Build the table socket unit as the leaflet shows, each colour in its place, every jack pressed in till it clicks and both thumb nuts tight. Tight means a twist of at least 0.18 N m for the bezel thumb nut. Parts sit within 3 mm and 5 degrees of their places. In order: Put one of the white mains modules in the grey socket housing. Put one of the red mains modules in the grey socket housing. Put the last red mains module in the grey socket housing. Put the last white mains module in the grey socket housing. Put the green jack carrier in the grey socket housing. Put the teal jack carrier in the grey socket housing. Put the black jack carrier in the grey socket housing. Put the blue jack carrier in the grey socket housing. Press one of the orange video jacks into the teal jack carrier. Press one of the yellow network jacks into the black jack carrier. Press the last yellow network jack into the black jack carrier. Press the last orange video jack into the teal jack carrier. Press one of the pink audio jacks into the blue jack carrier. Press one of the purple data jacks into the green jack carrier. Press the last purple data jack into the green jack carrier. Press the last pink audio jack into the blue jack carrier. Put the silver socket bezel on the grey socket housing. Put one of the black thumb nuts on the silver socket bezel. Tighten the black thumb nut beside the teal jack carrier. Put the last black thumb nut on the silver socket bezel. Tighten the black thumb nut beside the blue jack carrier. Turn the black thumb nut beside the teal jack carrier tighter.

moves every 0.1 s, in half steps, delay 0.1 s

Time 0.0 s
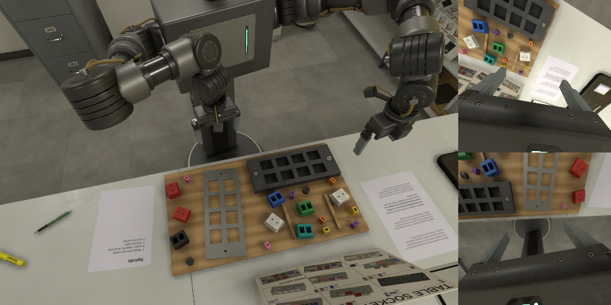C557 R484666373500600500407500463110e434590341 L596660355500600500593500537110e606585415

hold
R488500495e484492501
R471500488e461482504
R447500479e432468511
R426500471e407458519
R426498471e405458524
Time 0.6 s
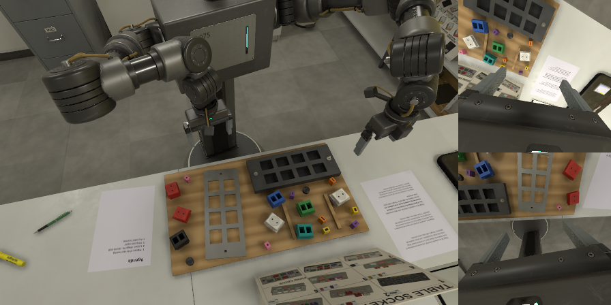C557 R474666369500600500407500463110e420584343 L597660355500600500593500537110e606585415

R440498477e426470524
R464498486e455482517
R487500494e483492507
R499500498
hold
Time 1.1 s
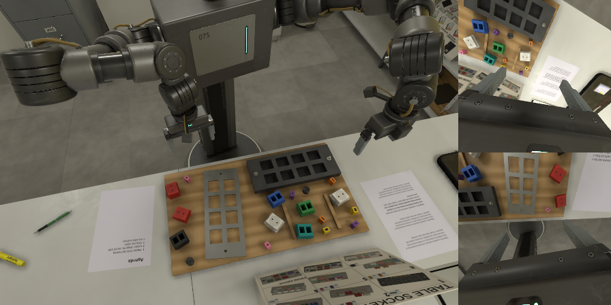C557 R466666365500600500407500463110e409579346 L596660355500600500593500537110e606585415

hold
R500496500 L498494501
R500486500e502486499 L498486501e500486500
R501472502e501472497 L500472500e502472499
R501460502e501460497 L501460502e502458499
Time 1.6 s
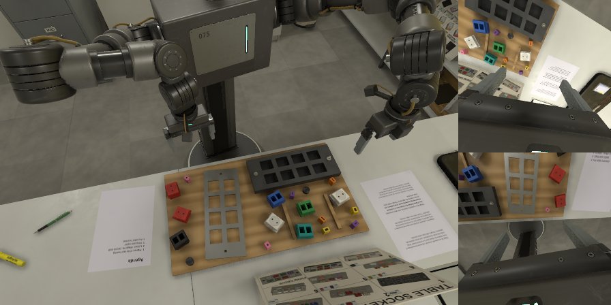C557 R466663365500600500407500463110e410578347 L596657355500600500593500537110e606584415

R501450502e499454503 L501450502e498452501
R500446500e497452505 L500446500e496452501
R498452501e497454503 L500452500e498456501
R498460501e500458500 L500458500e500460500
R500458500e500458500 L500458500e500458500
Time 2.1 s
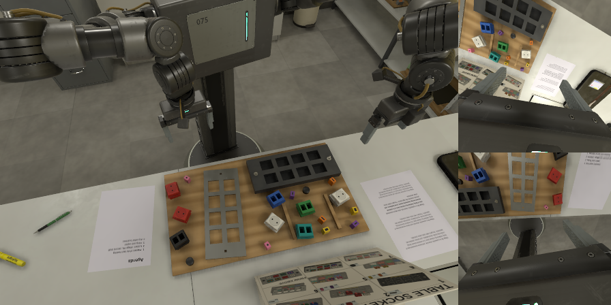C557 R466651366500600500407500463110e409566347 L596645355500600500593500537110e606572415

R502458499e500460500 L500458500e500458500
R500458500e500460500 L500458500e500458500
R498460501e500458500 L500458500e500458500
R498460501e500458500 L500460500e500460500
R500458500e500458500 L500460500e500460500
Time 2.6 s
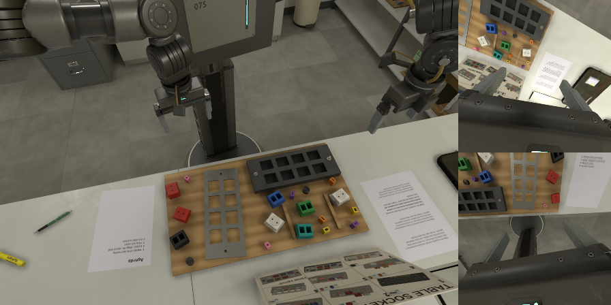C557 R466640365500600500407500463110e409555347 L596634355500600500593500537110e606561415

R502460499e502460499 L500460500e500460500
R500460500e501460497 L500460500e500460500
R500466500e503464495 L500466500e502462499
R500478500e504474494 L500478500e504472499
hold
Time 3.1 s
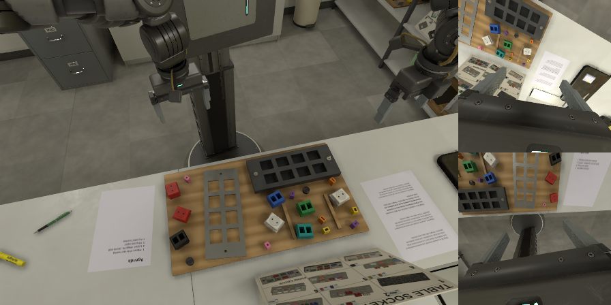C557 R466630365500600500407500463110e409545347 L596624355500600500593500537110e606551415

hold
hold
hold
hold
B500500499
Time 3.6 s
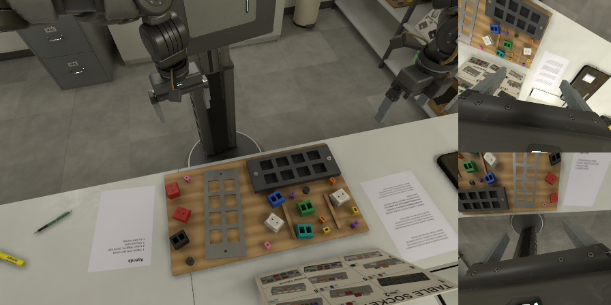C557 R466630365500600500407500463110e410543346 L597624355500600500593500537110e606549415

B500500495
B500500487
B500500477
L496498499 B500500469
B500500461
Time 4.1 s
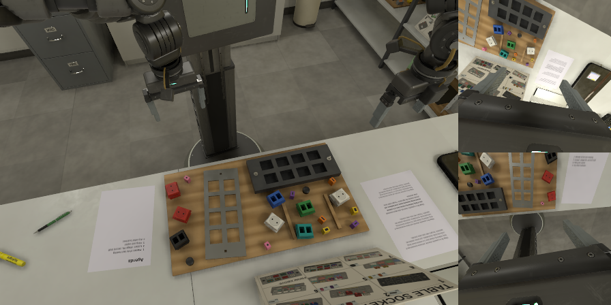C557 R461630366500600500406500467110e405543349 L591624350500600500594500533110e604549411

R496500501 L496498499 B500500453
B500500446
R498498501 B500500440
L497498499 B500500435
B500500429
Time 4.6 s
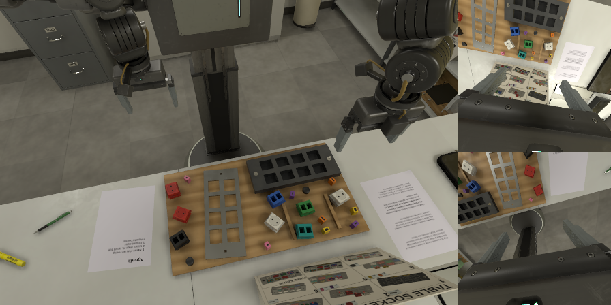C557 R441630371500600500401500486110e385543364 L566624330500600500599500514110e591549389

R496500501 B500500425
B500500420
B500500419
L499500503 B500500418
B500500416
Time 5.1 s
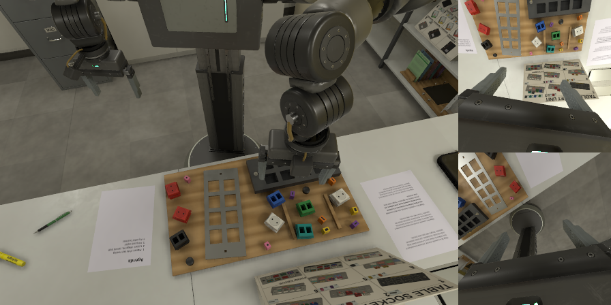C557 R412630388500600500402500518110e354543402 L517624310500600500598500482110e557549355

B500500416
B500500418
B500500419
B500500421
B500500425
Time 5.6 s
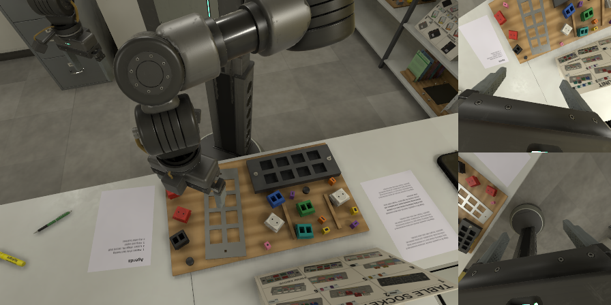C557 R392630409500600500410500544110e342543435 L472624305500600500590500456110e527549340

B500500430
B500500436
B500500441
B500500449
L504500499 B500500454
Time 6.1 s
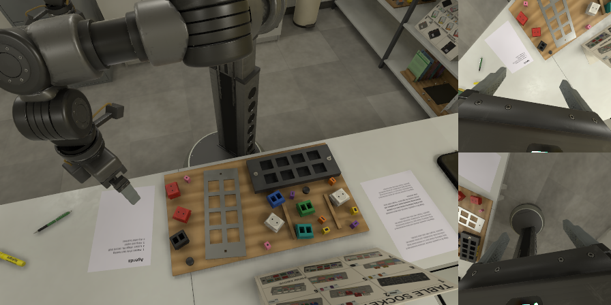C557 R380630432500600500424500565110e337543470 L432624312500600500576500435110e493549332

B500500462
R504500499 B500500471
R503500497 B500500479
L503500497 B500500488
L505500496 B501500496
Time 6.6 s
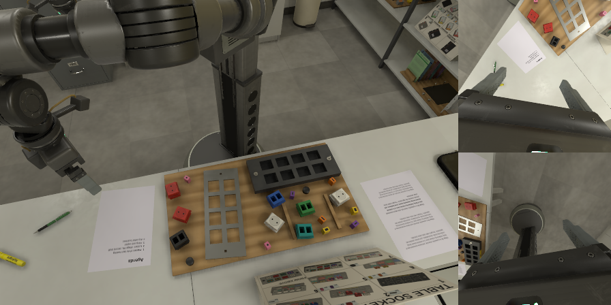C557 R377630444500600500432500573110e339543488 L415624319500600500568500427110e475549331

B508500500
B520500501
L495502497 B532500501
B543500501
B552500501
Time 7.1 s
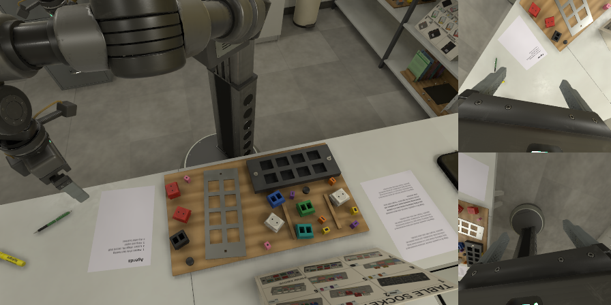C557 R369629436500600500432500573110e330543481 L406623310500600500568500427110e465549322

B559500501
B562500501
R502498499 B563500501
B562500502
B558500501
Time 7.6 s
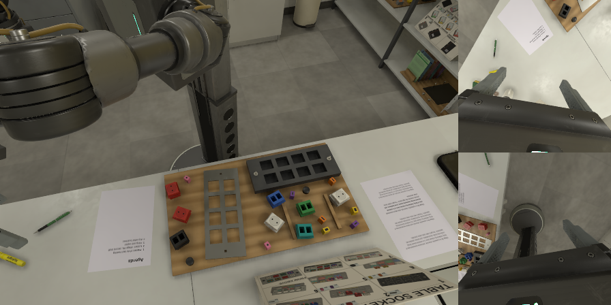C557 R347629415500600500432500573110e311543463 L384624290500600500568500427110e446549304

B552500501
B542500501
B531500501
B518500500
B507500501
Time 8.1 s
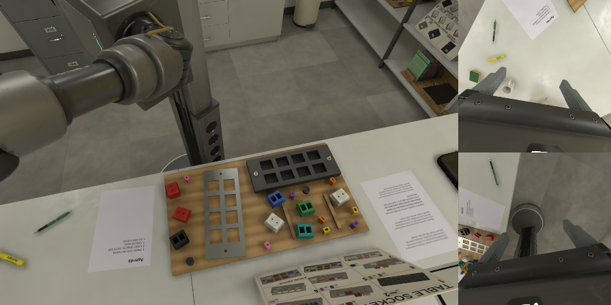C557 R329630398500600500431500573110e292543445 L367624273500600500569500427110e428549287

B501500506
B499500515
B499500525
R500502494 L502504493 B500500535
B500500544
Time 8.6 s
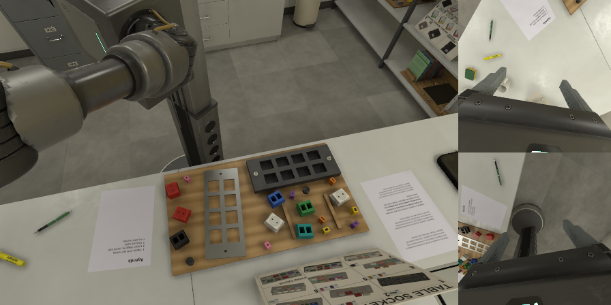C557 R331629393500600500428500569110e290543438 L376623271500600500572500431110e433549286

B500500552
L504498501 B500500559
R503498501 B500500566
R502498499 B500500572
L502500499 B500500575
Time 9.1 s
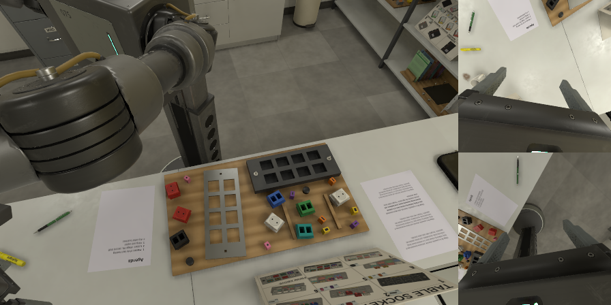C557 R340630372500600500414500552110e291543409 L411623262500600500586500448110e461549289

B500500578
B500500581
B500500583
L501498504 B500500583
B500500580
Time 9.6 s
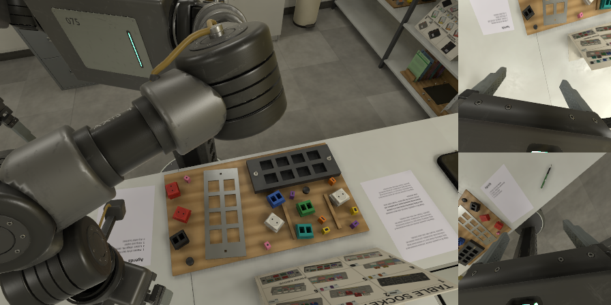C557 R360630347500600500403500524110e301543369 L460624263500600500597500476110e499549304

B500500578
B500500575
B500500571
B500500564
B500500556
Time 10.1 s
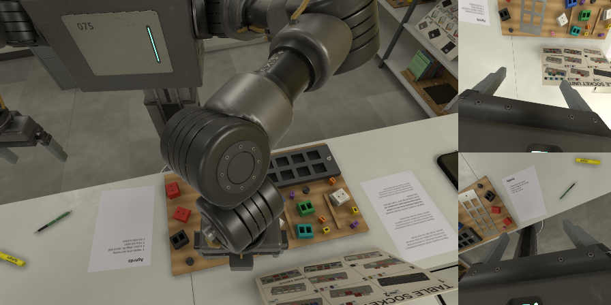C557 R386630330500600500400500494110e327543330 L507624279500600500600500506110e535549333

B500500548
R496500501 L496500499 B500500541
B500500531
B500500522
L497498499 B500500512
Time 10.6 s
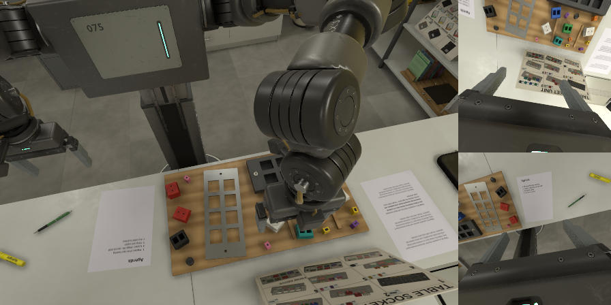C557 R399629325500600500402500481110e341543316 L526624291500600500598500519110e547549348

R496500501 L496498499
hold
hold
L500500500
hold
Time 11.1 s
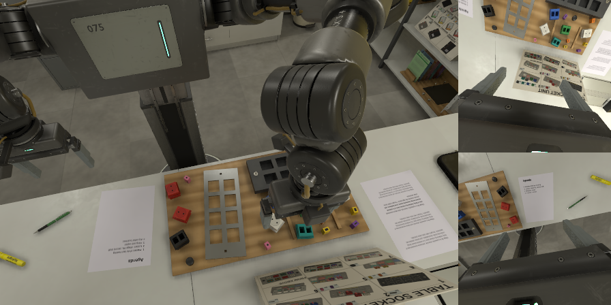C557 R399630325500600500402500480110e341543316 L526623291500600500598500520110e547549349

hold
hold
hold
hold
L500502500500502500500
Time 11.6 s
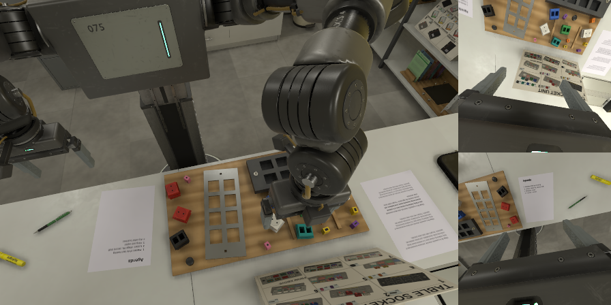C557 R400630325500600500402500480110e341543316 L526624291500600500598500520110e547549349

L503510501500508500500
L505522503499518498500
L508534504501528497500
L509544503501538497500
L510554505501548497500e515532495
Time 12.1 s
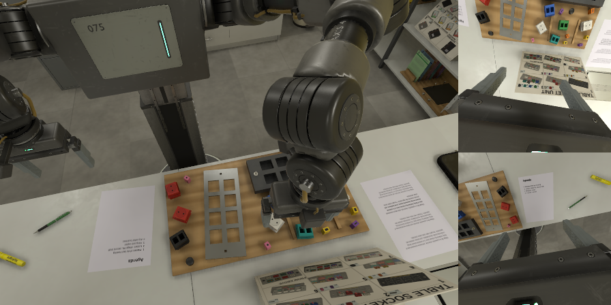C557 R400629325500600500402500480110e341543316 L528630292501600500600499500110e548552348

L511564509501556497500e520540496
L512572511501562497500e520542496
L512582517503570497500e520546498
L509586520504576499500e521548500
L506590525504580499500e524550503
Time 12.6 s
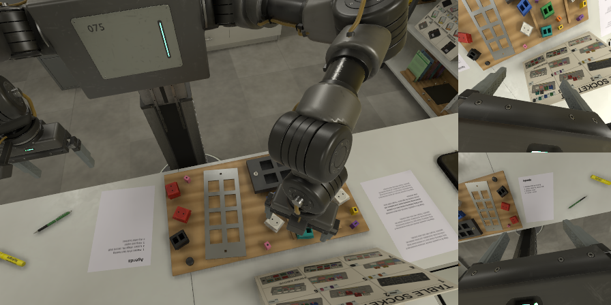C557 R400630325500600500402500480110e341543316 L530648295504600501586497450110e552561347

L503590528502584499500e524554503
L502590533503584501500e525554507
L500592538503584501500e521556506
L498584540503582501500e520552508
L495580544503580503500e523552514
